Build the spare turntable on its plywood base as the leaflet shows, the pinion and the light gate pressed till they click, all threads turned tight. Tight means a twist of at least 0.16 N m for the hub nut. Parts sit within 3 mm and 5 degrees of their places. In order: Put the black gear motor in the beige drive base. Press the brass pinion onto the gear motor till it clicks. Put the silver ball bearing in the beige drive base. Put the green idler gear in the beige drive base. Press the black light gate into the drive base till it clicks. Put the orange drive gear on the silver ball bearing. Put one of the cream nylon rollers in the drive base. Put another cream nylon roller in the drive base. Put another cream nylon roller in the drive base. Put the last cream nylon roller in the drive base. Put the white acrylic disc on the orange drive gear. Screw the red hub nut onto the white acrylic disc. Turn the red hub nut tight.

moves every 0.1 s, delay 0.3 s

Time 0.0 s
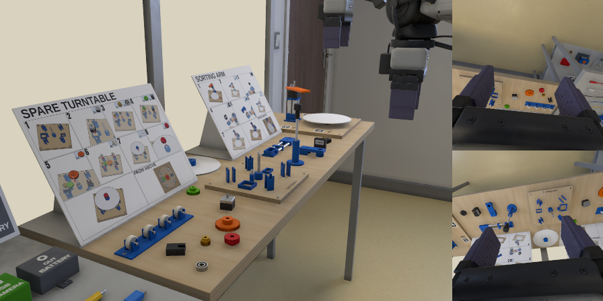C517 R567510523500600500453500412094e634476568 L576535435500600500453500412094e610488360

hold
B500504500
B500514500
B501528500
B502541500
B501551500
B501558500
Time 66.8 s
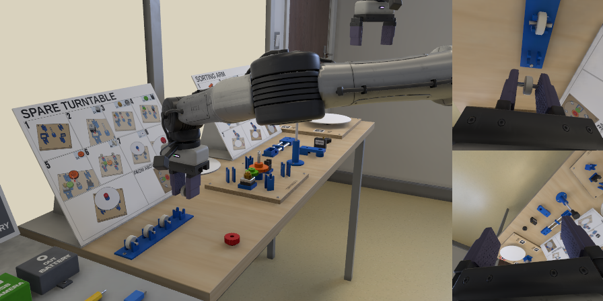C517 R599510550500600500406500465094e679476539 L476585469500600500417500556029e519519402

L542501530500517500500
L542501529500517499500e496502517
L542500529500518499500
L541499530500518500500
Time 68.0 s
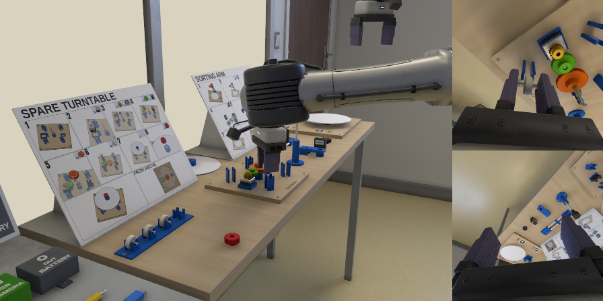C517 R599510550500600500406500465094e679476539 L524585502500600500473500596029e517524421

hold
L500502500
L500505500
L500506500
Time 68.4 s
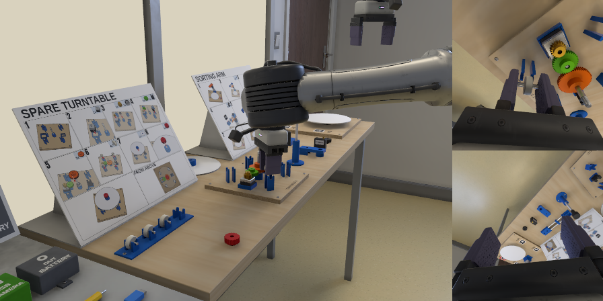C517 R599510550500600500406500465094e679476539 L525586502500600500473500596029e517525422

L501506500
L501506500
L500506500
L500505500
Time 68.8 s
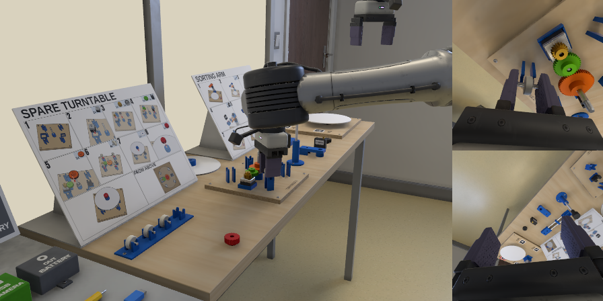C517 R599510550500600500406500465094e679476539 L525588502500600500473500596029e517525422

L500505500
L500506500
L499506500
L500506500
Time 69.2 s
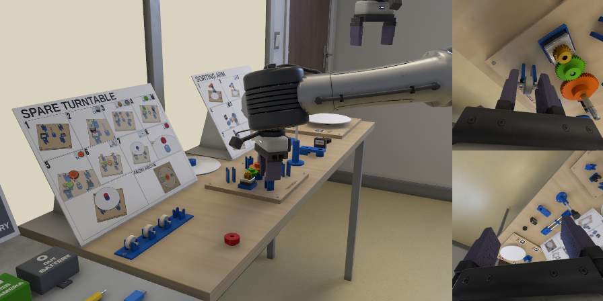C517 R599510550500600500406500465094e679476539 L525590502500600500473500596029e517526423

L500504500
L500500500
hold
hold
hold
